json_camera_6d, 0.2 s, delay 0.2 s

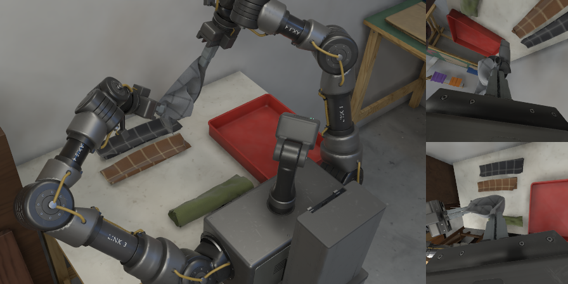R -22 -218 1409, -40 67 63, 65 -28 71, 2. L -146 -91 1399, 48 6 88, -81 -36 47, 3. Base. Camera 1212, 3 -72 -69
{"right": {"position": [-0.022, -0.218, 1.409], "rotation": [-0.649, -0.689, 0.322, 0.647, -0.277, 0.711], "gripper": 0.002}, "left": {"position": [-0.146, -0.091, 1.399], "rotation": [-0.346, 0.930, 0.121, -0.807, -0.361, 0.467], "gripper": 0.003}, "base": [0.000, 0.000, 0.000]}

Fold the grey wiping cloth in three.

{"right": {"position": [-0.022, -0.218, 1.409], "rotation": [-0.648, -0.690, 0.323, 0.647, -0.275, 0.711], "gripper": 0.000}, "left": {"position": [-0.146, -0.091, 1.399], "rotation": [-0.346, 0.930, 0.122, -0.807, -0.361, 0.467], "gripper": 0.004}, "base": [0.000, 0.000, 0.000]}
